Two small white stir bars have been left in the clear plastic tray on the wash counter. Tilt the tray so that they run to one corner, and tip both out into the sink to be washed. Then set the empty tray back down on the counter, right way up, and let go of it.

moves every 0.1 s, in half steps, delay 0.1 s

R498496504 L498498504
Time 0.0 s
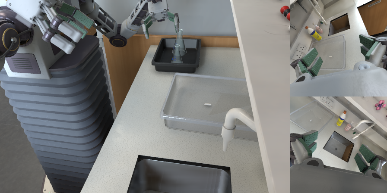C536 R461546375574567492502485401112e366580337 L509590485503550413402516506112e451629583

R503502504504498497500 L510498507500496500500
R512512504507494495496 L526498516500490500500
R522524505513488493500 L543500525500484500500
R530532507517486489496 L556502534498480499500
R540544510521484486500 L570502544498474499500
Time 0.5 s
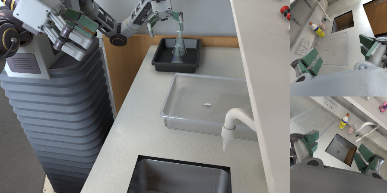C536 R466551376577563503509494401104e365590340 L518591490512550414401516496112e451628585

R551556516522482484496 L578500550500470500500e501496507
R559564522522482484500 L583502557500468500500e503496504
R562566528521486486496 L584502560500468500500e502496505
R563566538519488490500 L582504564500468500500
R562564544515492490496 L581502565499468497500
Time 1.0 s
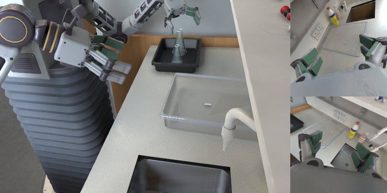C536 R483569382582551526523512403095e363606349 L540592505535550421406516468112e451626587

R561562551511496492500 L575502567499468497500
R560558557507500495497 L571500567500470500500e507494504
R555552559504502497500 L561500560500474500500
R545544556503504499500 L548500546501478498500
R540536553500506500496e538460471 L537500538501482498500
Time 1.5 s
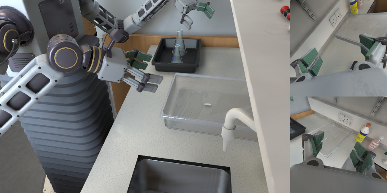C536 R499584396584546529524517404088e367604346 L558594521554550432417516446112e452624589

R534530547497506501500 L523498528500488500500
R529526543497506501500e556512500 L514498521500492500500
R528524542497508501500e566550521 L511498517501492498500
R531524548496508503496e575554529 L510498512
R536526555494510503500
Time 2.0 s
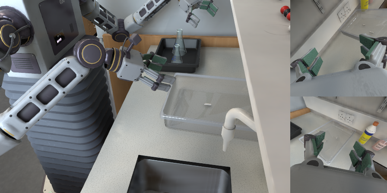C536 R509593409585548522517515403080e383608347 L563594526559550437422517440112e453624590

R540526562492512502496
R543530573491514504500
R543530577490516506496
R532522563491514504500
R522514543494510503500
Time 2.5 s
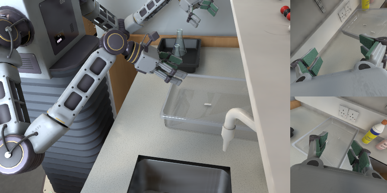C536 R520601427584553507504507400071e408620362 L564594527559550437422517440112e453624590

R515510531496506503500e543502525
R515510531496506503500e548476503
R515512531494508503496e557448483
R517512532494508503500e562432476
R520514531495506504500e563432484
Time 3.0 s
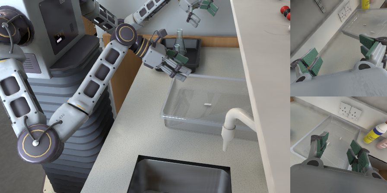C536 R525605437583556498497501400067e422611363 L563594527559550437422517440112e453623590

R520514531495506504500e561440496 L497498501
R516512533495508504500e559450509
R520512540494508503496e563454522
R530520554491510504500e579454544
R541528567490514506496e591450567
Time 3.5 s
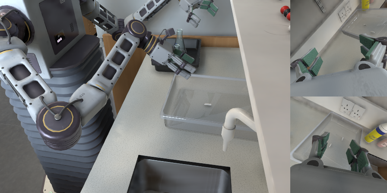C536 R531609446581558489490496401063e436600365 L563594527559550437422517440112e452624590

R548534575490516506500e595442582
R550536576490514506496e587436592
R551536575490512506500e576434597
R550536572493510505500e564436602
R546536563496508503500e549446596
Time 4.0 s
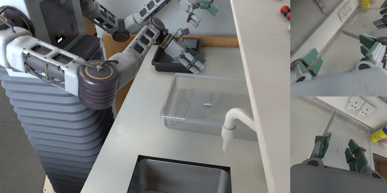C536 R547620468575559471476484404055e462581392 L564594527559550437422517440112e452623590

R542534554497506501500e536456589
R535528541499504502500e522472573
R527520530e514480555
R514510516e506488528
hold
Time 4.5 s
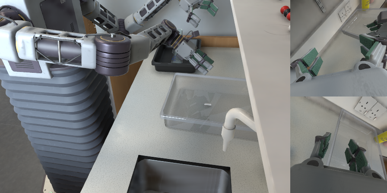C536 R556627478574559467472482406055e468573408 L563594527559550437422517440112e453624590

hold
hold
L496496498
R497498501
L496494498
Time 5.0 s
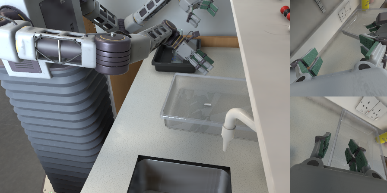C536 R556627478574559468473482405055e468573409 L563594527559550437422517440112e452624590

L495492497
hold
hold
hold
R504510497e504492514
R509526496e504490518
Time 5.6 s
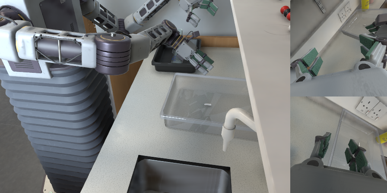C536 R556628479574560468473483405055e468572410 L563594527559550437422517440112e453623590

R512536495e504502522
R510540494e501502519
R509542491e504502522
R509536491e501506519
R506528494500500500500
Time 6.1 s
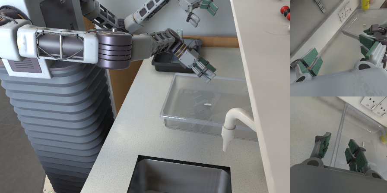C536 R560638477574559467472482406055e469571413 L563594527559550437422517440112e453624590

R502520496
R501510498
R498502499
hold
R496496498500500500460
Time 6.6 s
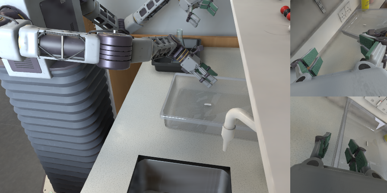C536 R562643477574559467472482406055e468573415 L563594527559550437422517440112e452623590

R496496498500500500460
R496496498501500498460
R496496498501500498462
hold
hold
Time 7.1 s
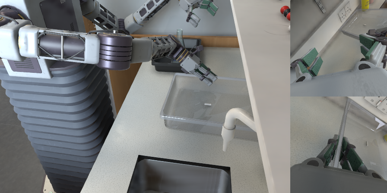C536 R561643477574559467472483405011e468573415 L563594527559550437422517440112e452623590

R496496498
R486490501
R473480504
R466462505
R466448505497502501500
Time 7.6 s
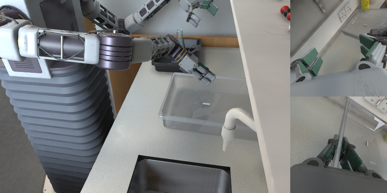C536 R558641477574559468473484405011e468571412 L563594527559550437422517440112e452623590

R469438506
R476436503
R483440502
R489450499
R494468499
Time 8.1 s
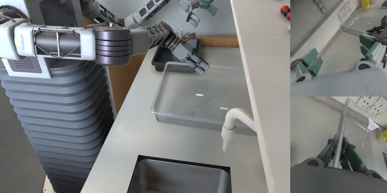C536 R552628479573560468472484405011e469565409 L563594527559550437422517440112e452623590

hold
hold
hold
R496494498494500499500
R492486498495498502500
R485468499498496504500
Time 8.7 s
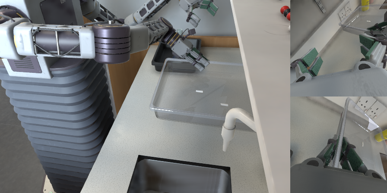C536 R552625479573560468472484405011e469564408 L563594527559550437422517440112e452623590

R475450496502496508500
R465438488505494512500
R458430478509492514500e486466441 Le505498498
R448426466510490515500e478466427
R443428454510492515500e471470421
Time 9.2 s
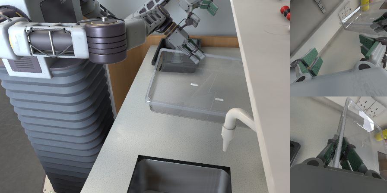C536 R545613477569569477479489403011e466558398 L563594527559550437422517440112e452623590

R439434445509492516500e464476418
R438438438509492514500e458482417
R436448432507492513500e450486415
R438452429507494513500e445490416
R440456425507494513500e438494417
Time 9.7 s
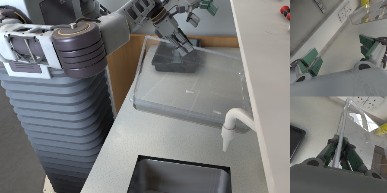C536 R528596460558581494489501401011e452552369 L563594527559550437422517440112e453624590

R439460422505494512500e433494421
R438464420504494509500e427500425
R439468418504496509500e423498432
R440472416504496509500e417502435
R442472417504496509500e412504440
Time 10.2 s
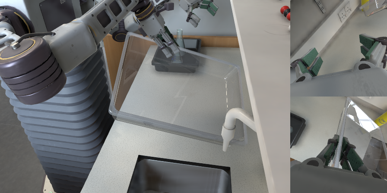C536 R512587439550587506495510401011e430552348 L563594527559550437422517440112e453624590

R442476417504496509500e410506448
R443478415502498508500e405506452
R443478415502498508500e405504461
R446480419502496508500e408504469
R450482424501496507500
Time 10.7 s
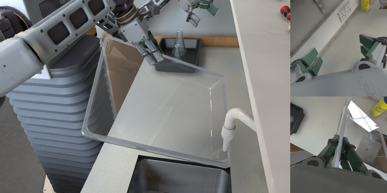C536 R499582419543589514498516401011e408554338 L563594526559550437422517440112e453624590

R458486435499498506500
R465488447500500504500
R476490465
R488492484497500501500
hold
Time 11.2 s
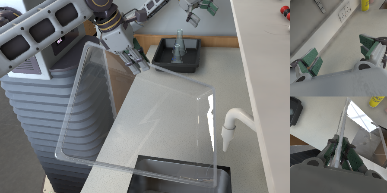C536 R488580403538591519499520402011e389556334 L563593526559550437422517440112e453624590

hold
hold
hold
R496494500
R494492499
